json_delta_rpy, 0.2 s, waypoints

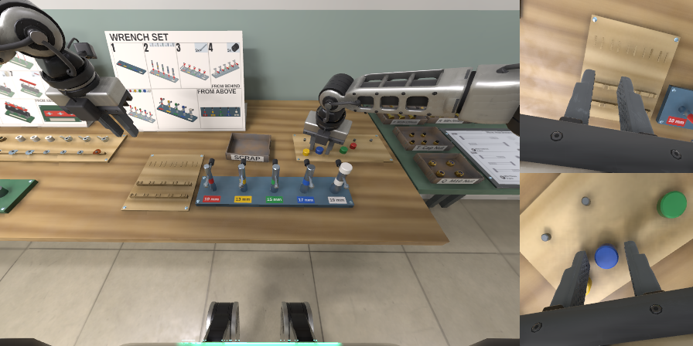R 558 -189 24, 23 -11 -97, -45 -90 0, 39. L 473 312 156, 21 -1 -98, -1 -100 0, 25. Base. Head 0 50. Camera 117 0 426, 64 0 -77, 0 -100 0

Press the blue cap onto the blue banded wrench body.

{"right": {"position": {"x": -0.1, "y": -0.1, "z": -3.2}, "rotation": {"roll": 0.0, "pitch": -0.1, "yaw": 0.1}}}
